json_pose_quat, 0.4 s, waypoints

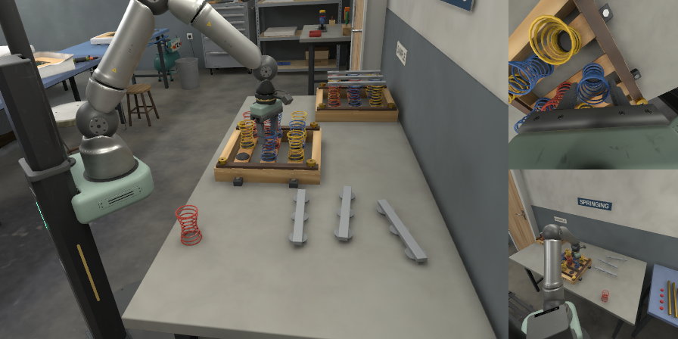R 485 -233 128, 0 1 -100, -98 -18 0, 57. Base. Camera -252 -1086 628, 54 69 -48, 76 -64 -6
{"arm": {"position": [0.485, -0.233, 0.128], "rotation": [0.002, -0.769, 0.640, 0.002], "gripper": 0.057}, "base": [0.000, 0.000, 0.000]}

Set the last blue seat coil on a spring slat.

{"arm": {"position": [0.485, -0.233, 0.127], "rotation": [0.003, -0.769, 0.639, 0.002], "gripper": 0.073}}
